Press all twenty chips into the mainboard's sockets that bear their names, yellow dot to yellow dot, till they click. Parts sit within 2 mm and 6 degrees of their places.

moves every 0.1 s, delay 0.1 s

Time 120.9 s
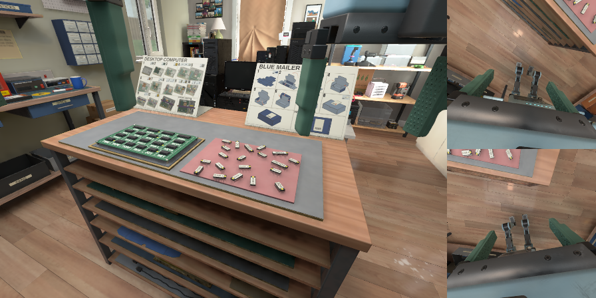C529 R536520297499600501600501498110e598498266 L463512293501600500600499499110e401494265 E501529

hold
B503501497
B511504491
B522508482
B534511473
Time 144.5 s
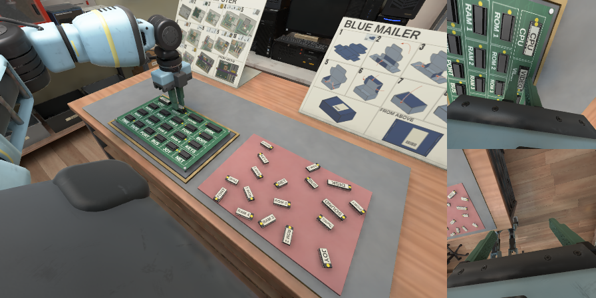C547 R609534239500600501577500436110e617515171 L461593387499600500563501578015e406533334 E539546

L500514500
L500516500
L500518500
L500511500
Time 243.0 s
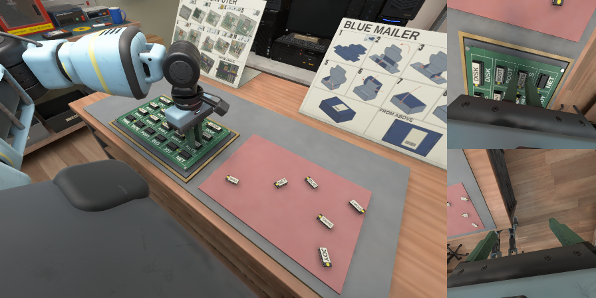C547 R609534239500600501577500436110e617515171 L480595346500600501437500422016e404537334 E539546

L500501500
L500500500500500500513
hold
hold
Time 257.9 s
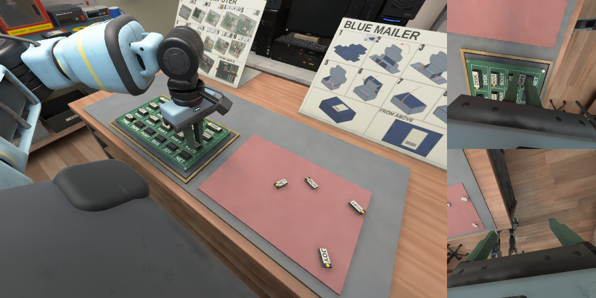C547 R609534239500600501577500436110e617515170 L479587339500600500431500428015e402539333 E539546

L450500533500497501500
L451501532
L451504532501498500500
L451507532501497500500
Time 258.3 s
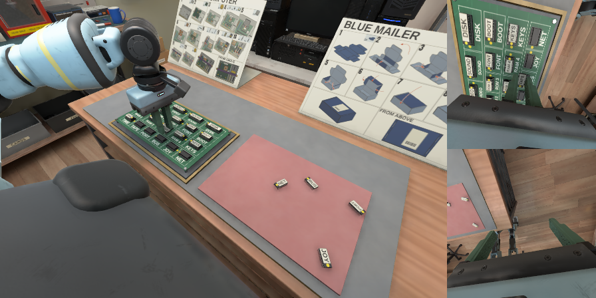C547 R609534239500600501577500436110e617515170 L457587353499600499434499425015e387541323 E539546

L457509528
L465510524500498500500
L476508517
L486506510501499500500
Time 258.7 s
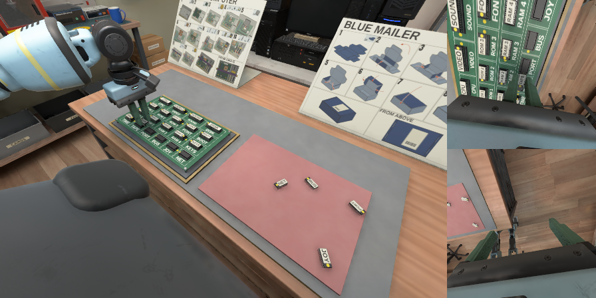C547 R609534239500600501577500436110e617515170 L438590365500600499436499423015e380542315 E539546

L493503504
hold
hold
hold
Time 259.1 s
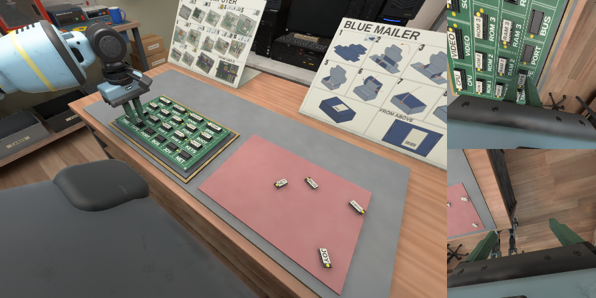C547 R609534239500600501577500436110e617515171 L433592368499600500437500422015e379542314 E539546

L501501500
L501503500500501501500
L501505500
L501506500
L500509500
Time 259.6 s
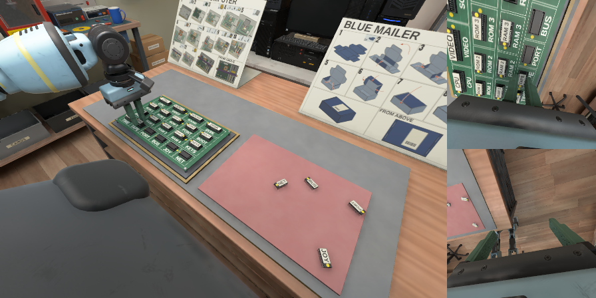C547 R609534239500600501577500436110e617515170 L434593368498600500436499423015e379542314 E539546

L501511500
L501512500
L501513500
L501509500
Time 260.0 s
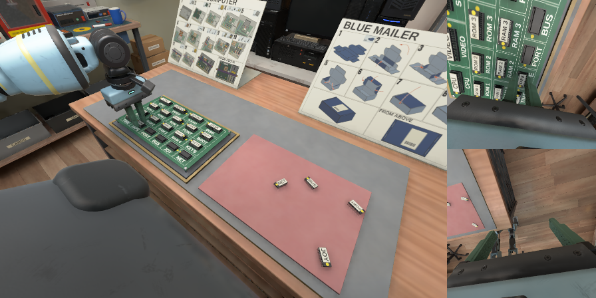C547 R609534239500600501577501436110e617515171 L434595368498600501437500423016e379542315 E539546

L501503500
L501501500
L501500501499500500513
hold
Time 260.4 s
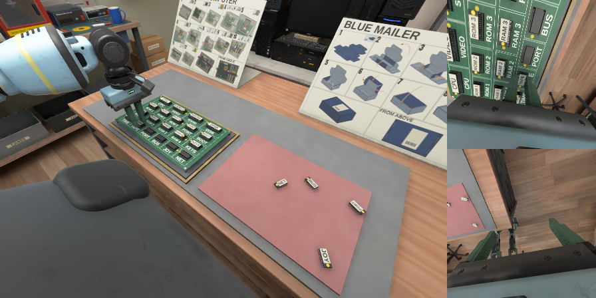C547 R609534239500600501577500436110e617515171 L434595367498600500437499423015e379542314 E539546

hold
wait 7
L499500500
hold
hold
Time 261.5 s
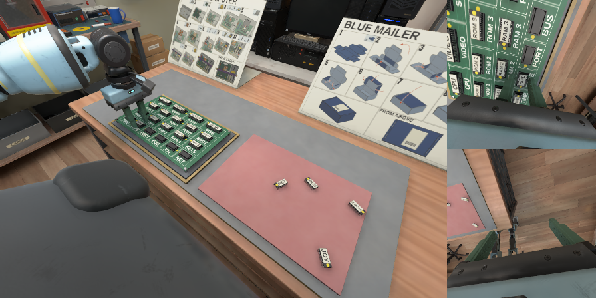C547 R609534239500600501577500436110e617515171 L434595368498600500437499423028e379542315 E539546

hold
L500493500
L501486499
L505484497500501500500
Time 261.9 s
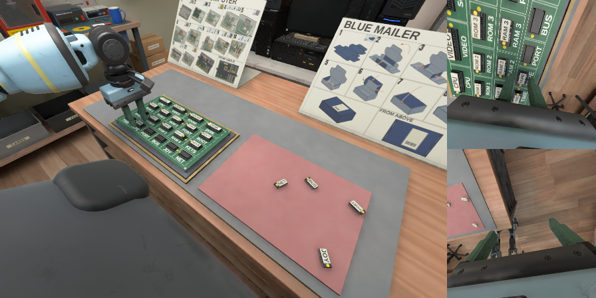C547 R609534239500600501577500436110e617515170 L434593368498600500437499423028e379542314 E539546

L511486494
L522489489500502500500
L533491484500503500500
L544495479500504500500
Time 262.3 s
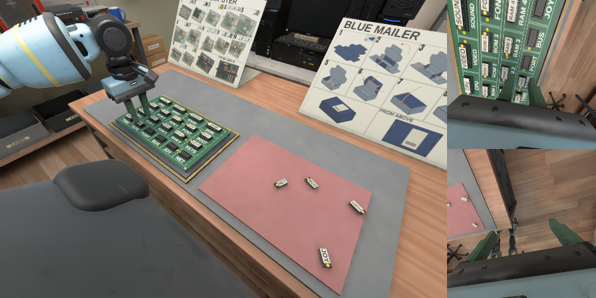C547 R609534239500600501577500436110e617515171 L441587364498600500435499424028e381541316 E539546

L551498475500505500500
L553499473500505500500
L553500473500504500500e532499525
L553500473499504500500e536496525
